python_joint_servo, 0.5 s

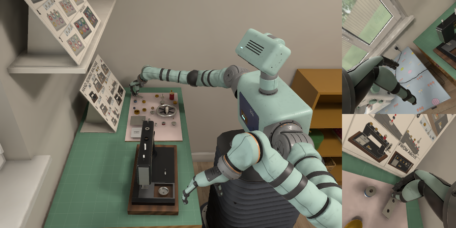R joints 35 59 2 46 60 -61 30, 536 -685 27, 0 0 -100, 78 -62 0, 0, tips 13 32 104, 20 43 105, 6 42 105. L joints 15 93 31 125 122 -107 74, 414 361 343, 0 0 -100, -100 0 0, 81, tips 13 10 103, 18 -89 104, 3 -90 105. Torso joints 189. Base. Camera 604 809 966, -16 -79 -59, -98 18 3
right.servo_j([0.603, 1.032, 0.038, 0.806, 1.055, -1.062, 0.527])
right.gripper.move(0.000)
right.move_thumb(0.013, 0.032, 0.104)
right.move_index(0.020, 0.043, 0.105)
right.move_middle(0.006, 0.042, 0.105)
left.servo_j([0.255, 1.624, 0.543, 2.188, 2.129, -1.859, 1.297])
left.gripper.move(0.081)
left.move_thumb(0.013, 0.010, 0.103)
left.move_index(0.018, -0.089, 0.104)
left.move_middle(0.003, -0.090, 0.105)
torso.move(0.189)
base.move(0.000, 0.000, 0.000)

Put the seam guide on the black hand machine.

right.servo_j([0.305, 1.102, 0.138, 1.324, 1.225, -1.234, 0.620])
right.move_thumb(0.015, 0.047, 0.099)
right.move_index(0.018, 0.036, 0.102)
right.move_middle(0.004, 0.034, 0.101)
left.servo_j([0.256, 1.624, 0.542, 2.188, 2.128, -1.859, 1.296])
